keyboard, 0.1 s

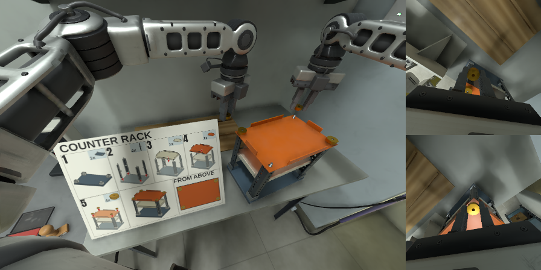R 331 252 405, 0 100 0, 97 0 -24, 26. L 78 260 366, 0 100 0, 75 0 66, 25. Base. Camera 507, 0 69 72, 100 0 0

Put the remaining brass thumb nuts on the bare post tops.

R> x6 L> d14 r7 s16 x5
